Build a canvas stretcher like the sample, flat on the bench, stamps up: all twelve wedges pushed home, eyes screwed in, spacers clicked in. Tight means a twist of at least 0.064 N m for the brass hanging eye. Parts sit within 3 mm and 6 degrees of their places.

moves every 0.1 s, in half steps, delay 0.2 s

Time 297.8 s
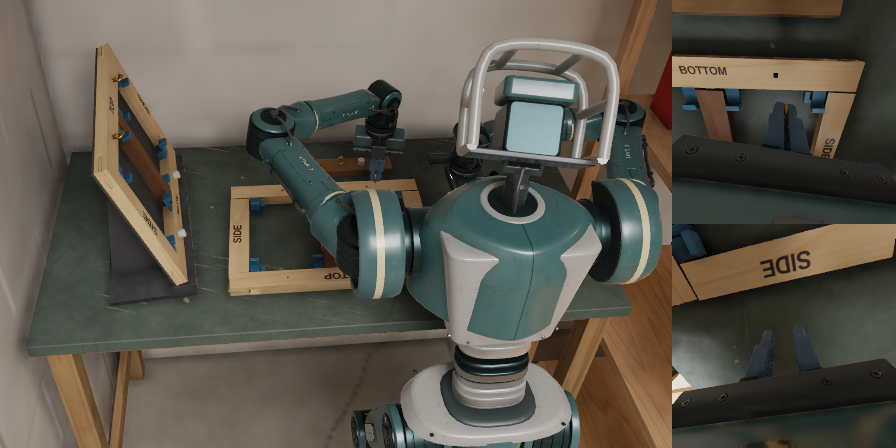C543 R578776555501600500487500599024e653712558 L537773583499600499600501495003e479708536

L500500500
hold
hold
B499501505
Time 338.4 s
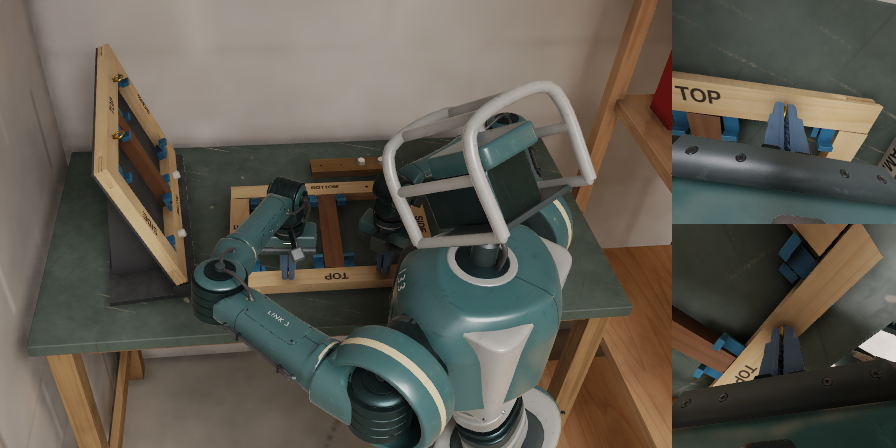C543 R537782520500600499588500452003e598725565 L489783516501600499400501502003e464717445

L498508502500500500529
hold
hold
L498504500
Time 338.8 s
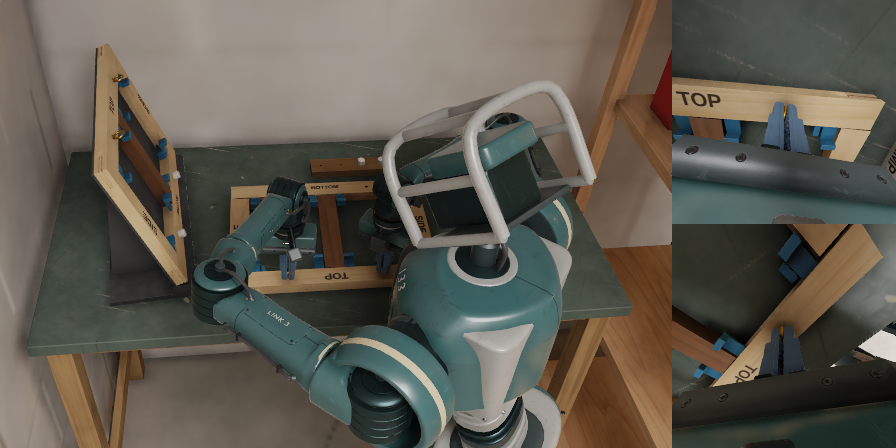C543 R537782520500600499588500452003e598725565 L488784516501600499400501504008e464717445

R501508504502502500500
hold
R501508504500500498529 L500500502500498500500
L500500502500478500500
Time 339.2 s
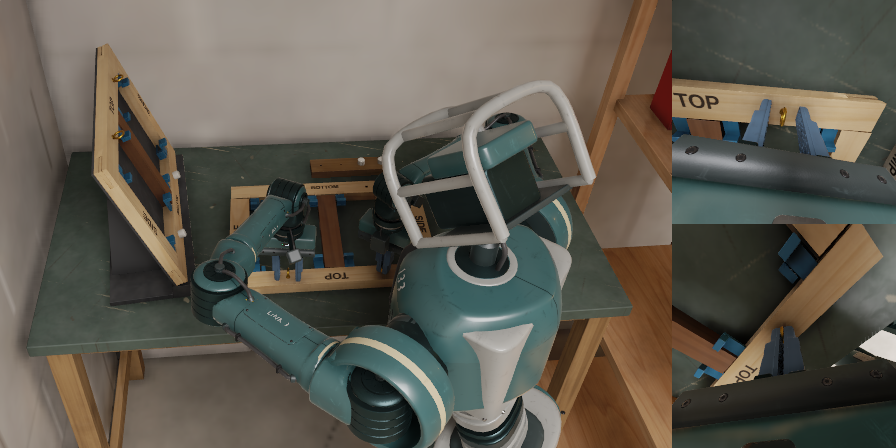C543 R537782520499600500587500451003e599725565 L488784516500600499400501504032e464718445

L500498500500452500500
L502494498500424500500
L502494500500402500500
L500498500498396500500
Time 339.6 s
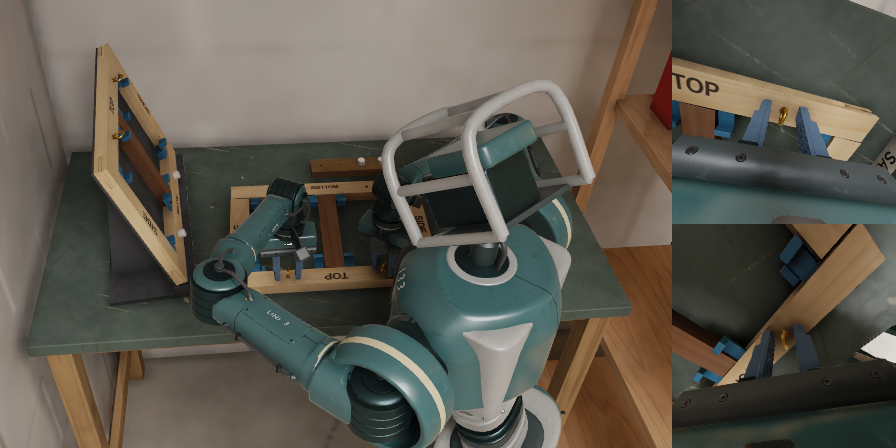C543 R537783520500600500587499451030e599726565 L488784516500600499402500478032e464718445

L500500500498394500500
L500500500500392502500
R500500500500496500500 L500502500500390502500e502492502
R500498500500476500500 L500502500500392500500
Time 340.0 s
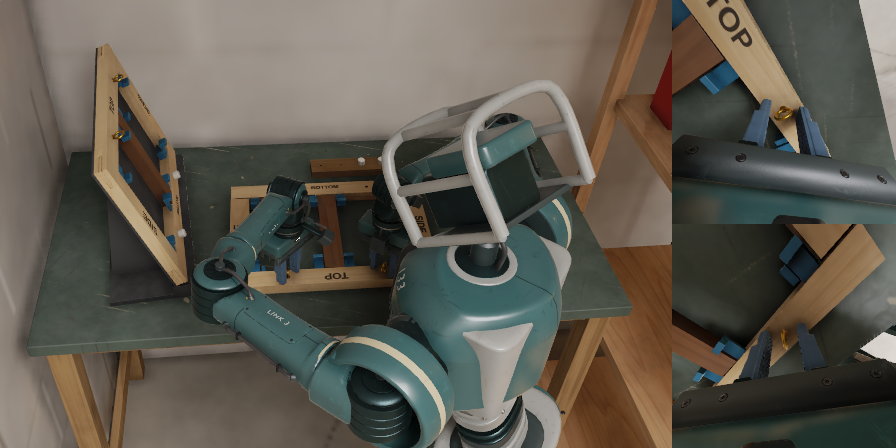C543 R537783520500600500587500451032e598726565 L489783516501600498448499415032e464717445

R500498498500450500500 L500500500500394500500
R498496498500420502500 L500500500500392500500
R498494498500398502500 L500500500500398500500
R500496498500390500500 L500500500500416500500
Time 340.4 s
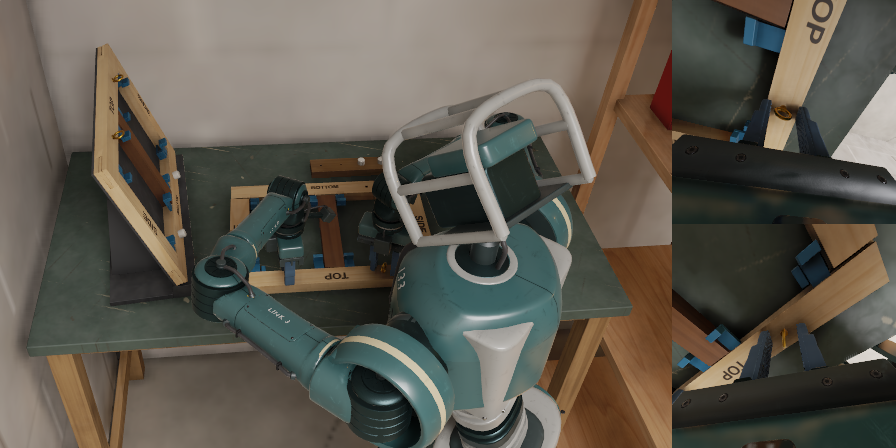C543 R537782520500600500597500477032e598725565 L488783516500600498527498404032e464716446

R500500500502388500500e496490501 L500500500500442500500
R500500500502388500500 L500500500500470500500
R500500500500386500500
R500500500500386500500
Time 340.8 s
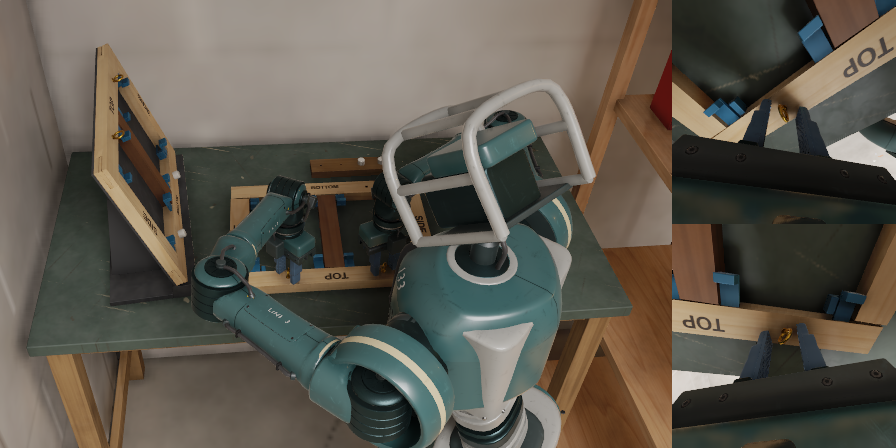C543 R537782520500600500582500557032e598724565 L488783516501600498574498433032e464716445

R500502500500386500500
R500500500500388500500e496492499
R500500500500388500500
R500500500500386500500
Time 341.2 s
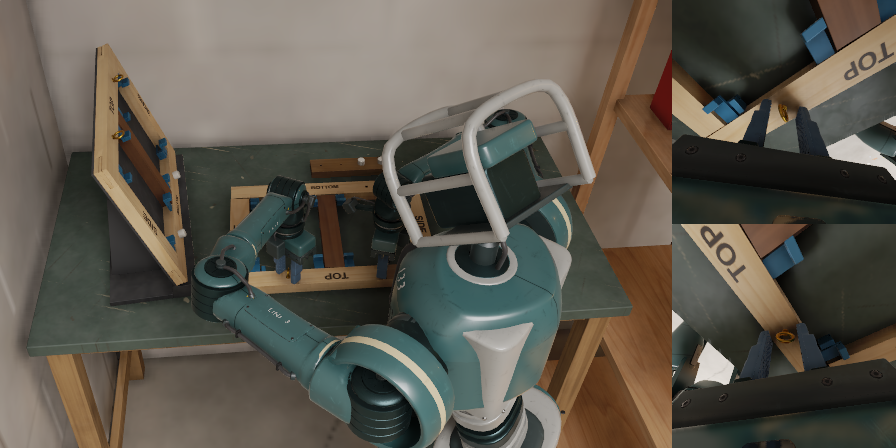C543 R537782520500600500510500599032e598724565 L489783516501600498575498434032e464716445

R500500500500388500500
R500500500500388500500e496492499
R500500500500388500500
R500500500500386500500
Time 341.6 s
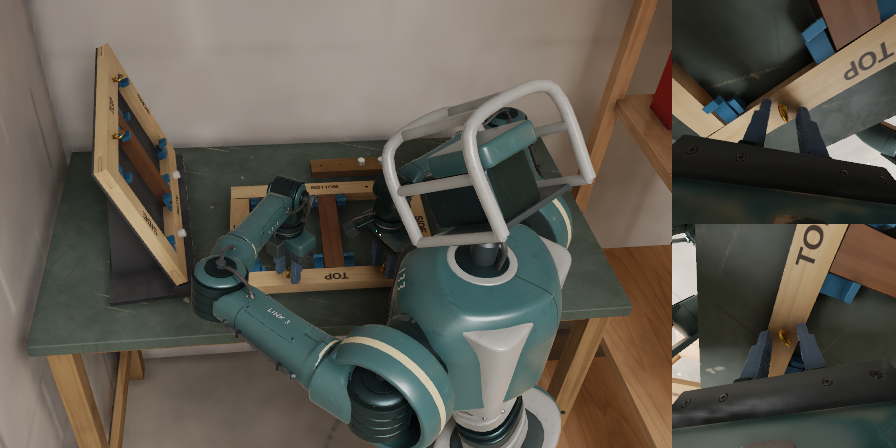C543 R537782520500600500431500573032e598722565 L489783516501600498575498434032e464716445

R500500500500388500500
R500500500500386500500e500490502
R500500500500388500500
R500500500502390500500
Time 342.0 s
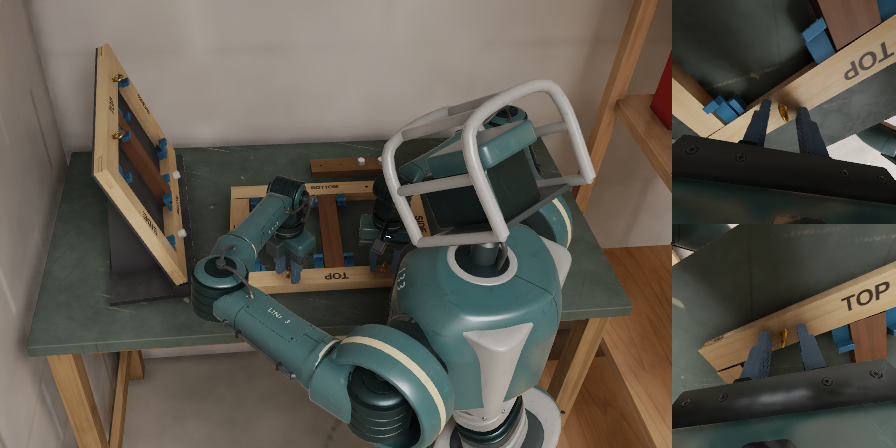C543 R537782520500600500400500494032e598721565 L488783516501600498575498434032e464716445

R500500500502388500500
R500500500500386500500
R500500500500386500500e500492500
R500500500500388500500
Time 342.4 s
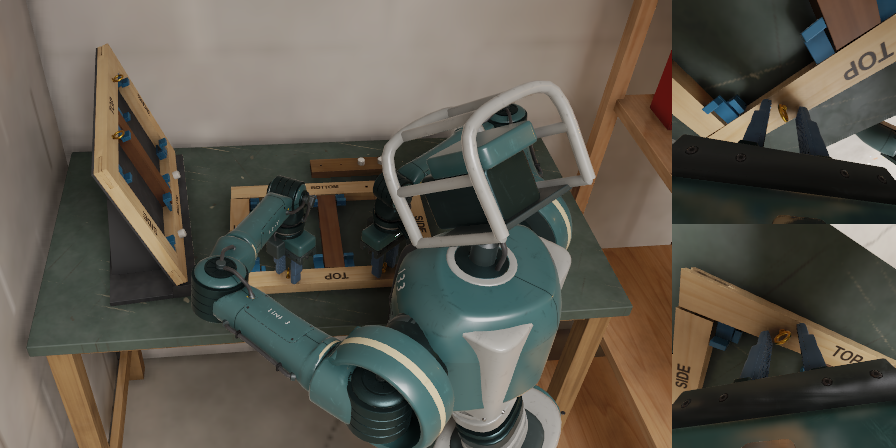C543 R537782520500600500439500421032e597720565 L489783516501600498575498434032e464716445

R500500500500394500500
R500500500500412500500
R500500500502438500500
R498500500502466500500
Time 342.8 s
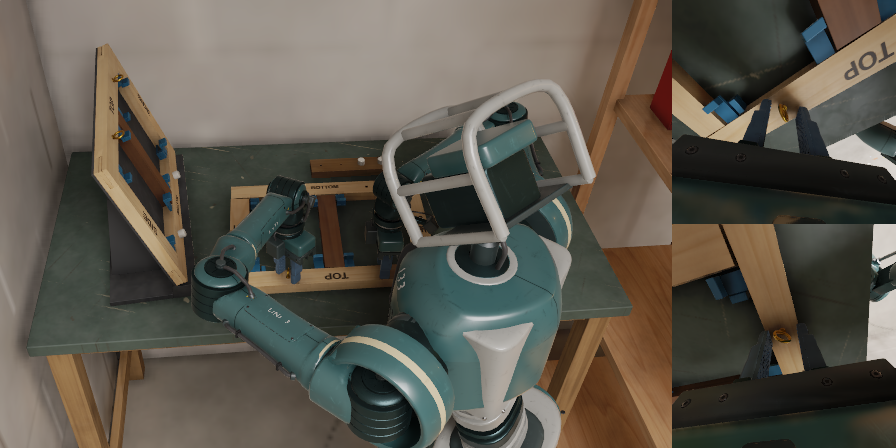C543 R537782520500600500508500400032e598719565 L488783516501600498575498434032e464716445

hold
R500500500
hold
R500500500500500500497
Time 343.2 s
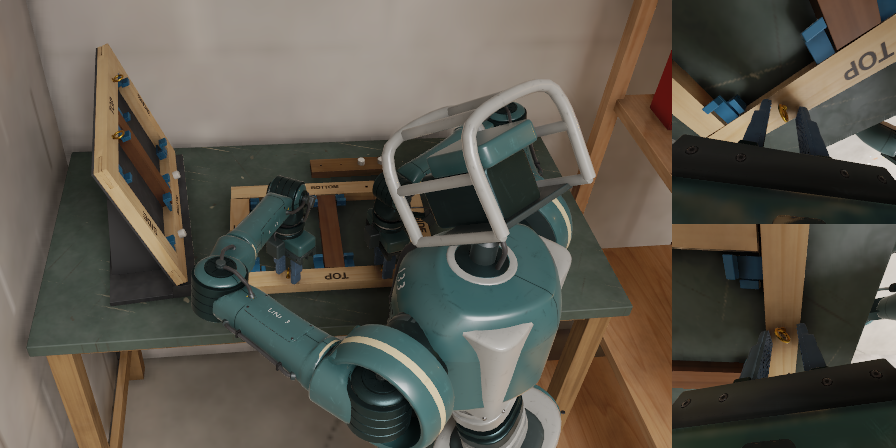C543 R537782520500600500537500407032e597719565 L488783516501600498575498434032e464716445

hold
hold
R500500500500500500497
hold
R500500500500500500497
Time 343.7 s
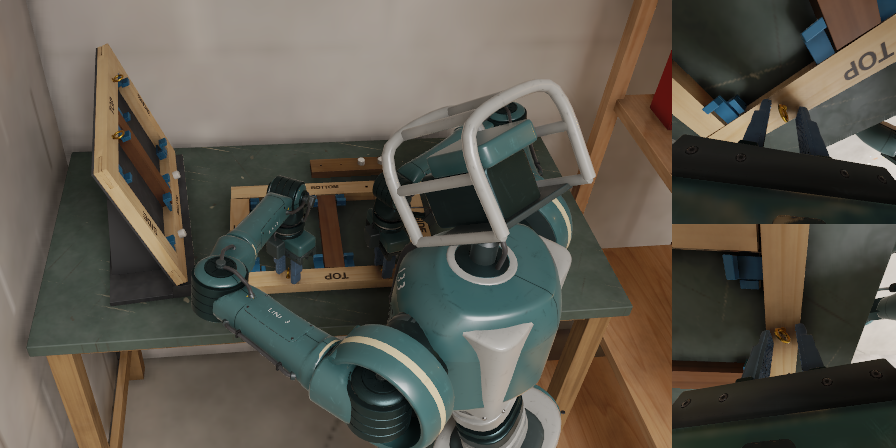C543 R537782520500600500537500407026e597719565 L489783516501600498575498434032e464716445

hold
R500500500500500500497
hold
R500500500500500500497
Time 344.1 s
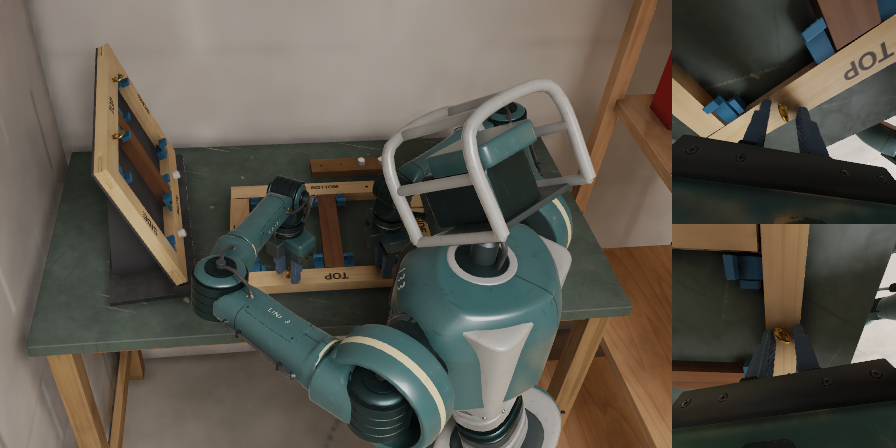C543 R537782520500600500537500407020e597719565 L489783516501600498575498434032e464716445

hold
R500500500500500500497
hold
R500500500500500500497
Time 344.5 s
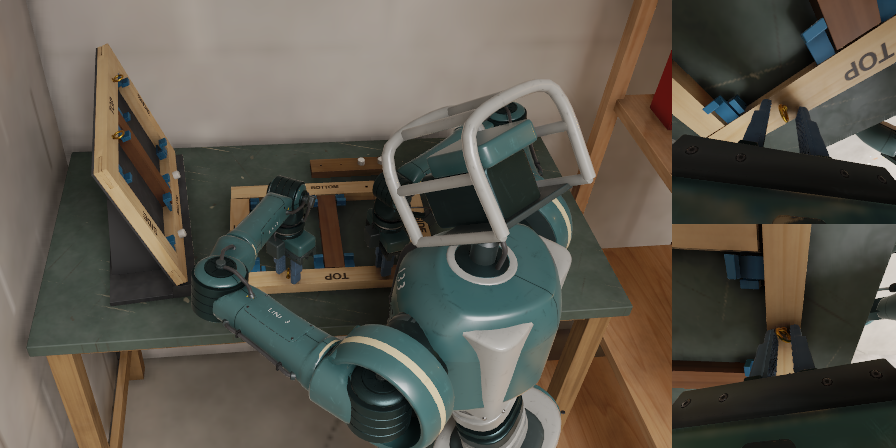C543 R537782520500600500537500407014e597719565 L488783516501600498575498434032e464716445

hold
R500500500500500500497
hold
R500500500500500500497
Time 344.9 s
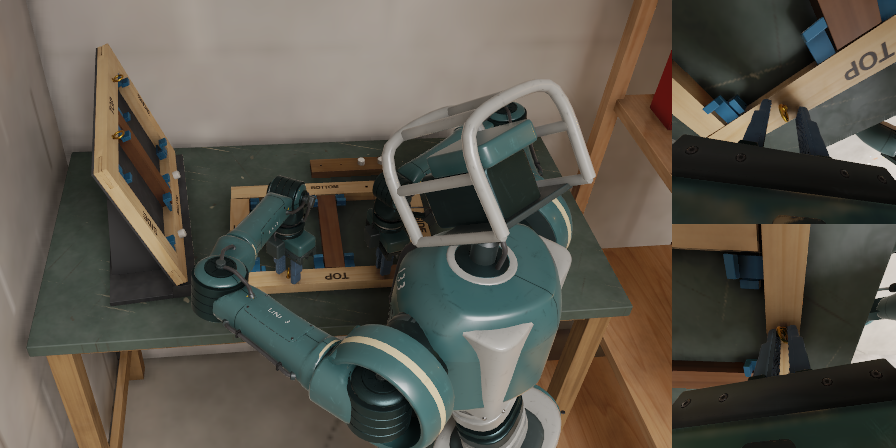C543 R537782520500600500537500407008e597719565 L488783516501600498575498434032e464716445

hold
hold
R500502500500502500500
R502504500500514500500
R502508500500530500507
